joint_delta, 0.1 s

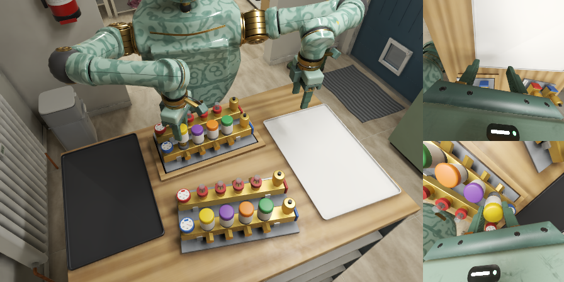R joints 124 20 -95 97 -106 110 -25, 485 -49 127, 0 0 -100, 91 -41 0, 37. L joints 150 69 -116 120 153 -120 4, 420 328 156, 1 0 -100, 100 7 1, 60. Torso joints 216. Base. Camera 1056 15 767, -63 3 -78, 10 99 -4

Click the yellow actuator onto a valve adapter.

R495502499504497495505490 L501500500501500498501500 B500500500
